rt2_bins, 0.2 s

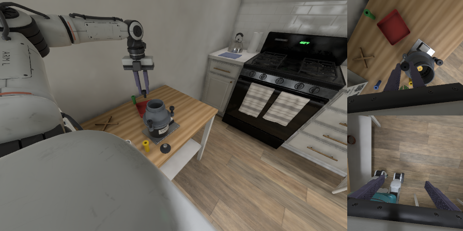R 312 -203 355, 0 0 -100, 0 -100 0, 128. L 401 549 254, 0 0 -100, 72 -70 -1, 27. Base. Head 45 42. Camera 129 59 564, 53 52 -67, 71 -71 0

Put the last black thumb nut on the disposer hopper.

0 128 128 128 128 128 128 0 127 129 101 128 126 128 255 128 128 128 128 128
